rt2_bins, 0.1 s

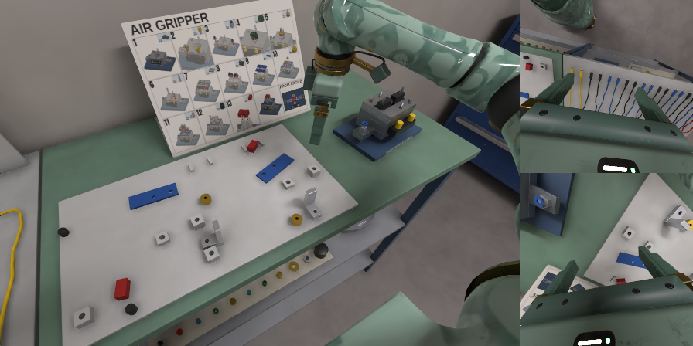R 492 -368 973, 0 1 -100, -71 70 0, 110. L 268 411 1123, 0 0 -100, 0 100 0, 110. Base. Head -29 49. Camera 156 -37 1318, 58 -32 -75, -48 -88 0

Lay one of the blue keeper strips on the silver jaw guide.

0 128 140 125 127 128 112 0 128 128 128 128 128 128 0 128 128 128 128 128
